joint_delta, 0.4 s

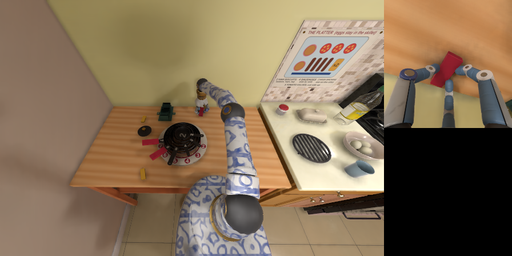R joints 8 73 46 44 -49 68 -55, 726 85 18, 14 -1 -99, 17 98 2, 33, tips 0 -27 147, 18 14 145, -19 14 145. Torso joints 569. Base. Head 0 52. Camera 15 151 707, 62 0 -78, 0 -100 0

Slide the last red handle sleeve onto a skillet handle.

R499491503495507514495471t500518493i492486494m509485494 B500500500
